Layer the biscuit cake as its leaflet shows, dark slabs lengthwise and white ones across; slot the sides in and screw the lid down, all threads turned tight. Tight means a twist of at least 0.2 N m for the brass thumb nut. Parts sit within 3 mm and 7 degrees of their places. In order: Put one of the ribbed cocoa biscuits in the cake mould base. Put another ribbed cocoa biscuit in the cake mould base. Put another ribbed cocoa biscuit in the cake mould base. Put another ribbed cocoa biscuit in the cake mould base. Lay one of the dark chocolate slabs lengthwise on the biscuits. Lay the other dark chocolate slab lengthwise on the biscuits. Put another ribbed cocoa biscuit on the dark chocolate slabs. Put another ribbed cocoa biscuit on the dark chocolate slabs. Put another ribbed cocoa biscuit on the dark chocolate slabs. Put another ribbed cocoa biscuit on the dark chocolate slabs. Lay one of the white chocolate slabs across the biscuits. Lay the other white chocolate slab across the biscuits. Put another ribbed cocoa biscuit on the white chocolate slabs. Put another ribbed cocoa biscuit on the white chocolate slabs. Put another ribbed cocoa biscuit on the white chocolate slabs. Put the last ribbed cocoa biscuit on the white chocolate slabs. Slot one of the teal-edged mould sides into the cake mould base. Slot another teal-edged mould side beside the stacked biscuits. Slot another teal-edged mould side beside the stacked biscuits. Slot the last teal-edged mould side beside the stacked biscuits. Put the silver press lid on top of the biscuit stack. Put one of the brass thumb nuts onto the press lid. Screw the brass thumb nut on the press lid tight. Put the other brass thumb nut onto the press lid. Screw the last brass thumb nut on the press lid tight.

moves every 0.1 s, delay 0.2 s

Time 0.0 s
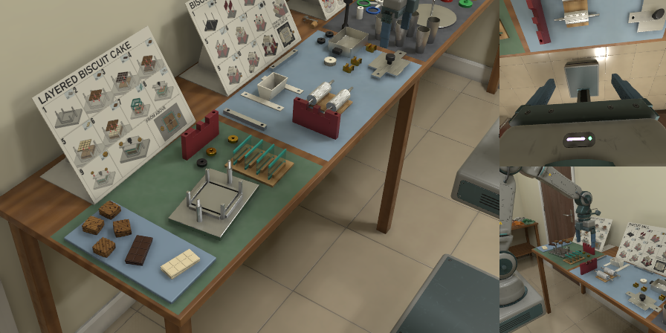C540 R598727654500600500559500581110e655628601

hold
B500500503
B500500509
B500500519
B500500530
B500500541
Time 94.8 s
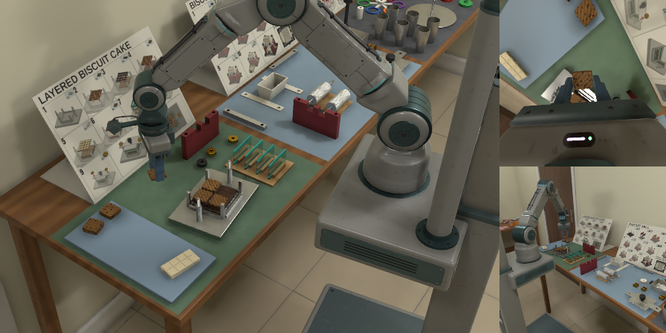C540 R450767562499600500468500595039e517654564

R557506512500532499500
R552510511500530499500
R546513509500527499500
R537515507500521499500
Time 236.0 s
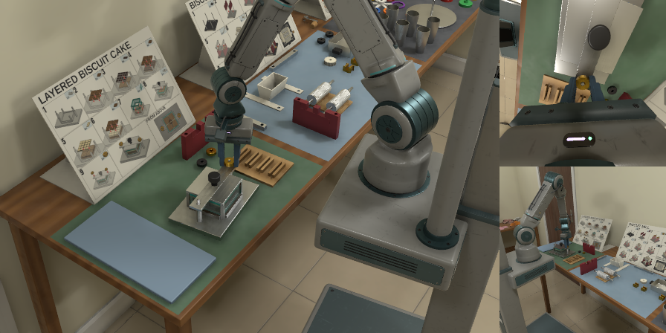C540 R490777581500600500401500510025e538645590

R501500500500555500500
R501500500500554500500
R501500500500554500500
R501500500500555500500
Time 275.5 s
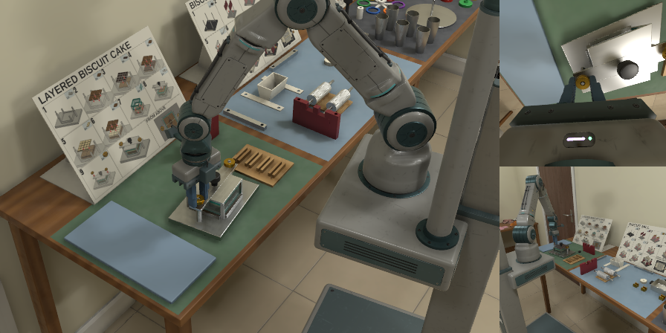C540 R472776547500600500574500567026e524646546

R501501500500555500500
R501501500500555500500
R501501500500555499500
R501501501500554499500
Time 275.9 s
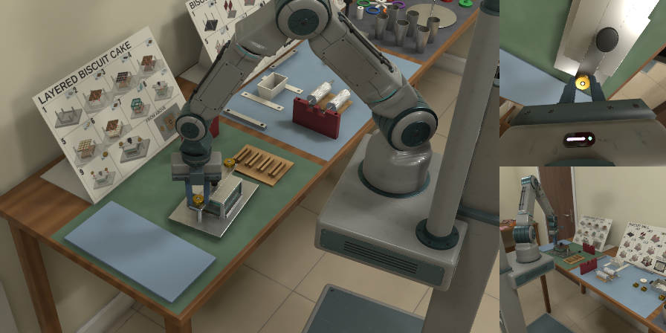C540 R472776547500600500600500496026e525647538

R501501501500554500500e501505482
R501501501501551500500
R501501501500533500500
R501501501500513500500
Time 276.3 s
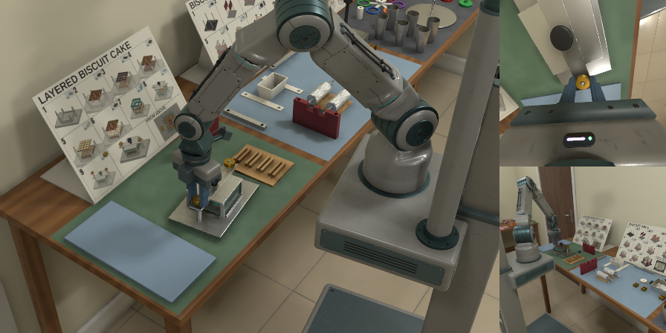C540 R472776547500600500568500426026e525649530

hold
hold
R501501501501499499511
hold
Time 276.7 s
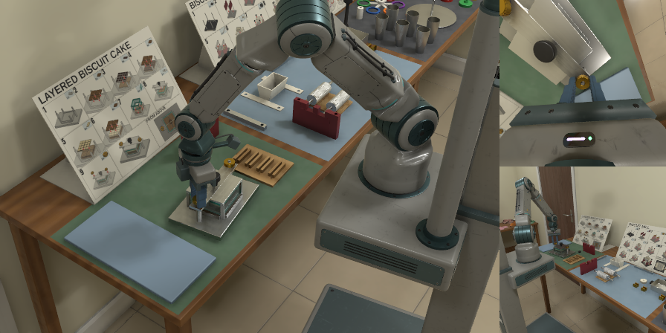C540 R472776547499600500543500410026e525650527

R500501500
hold
R500500500500496500500
R500500500500478500500
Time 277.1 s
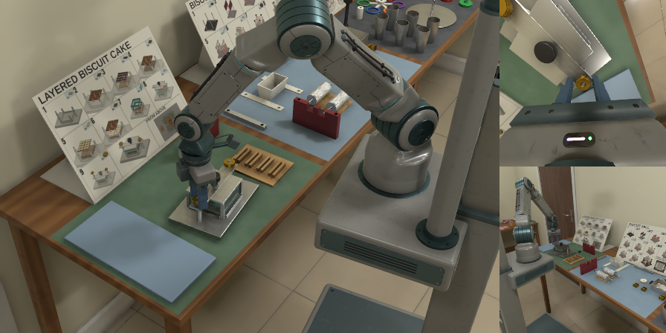C540 R473776547500600500543500410037e525650527

R500499500500458500500
R500499500499448500500
R500499500499446500500
R500500500500445500500
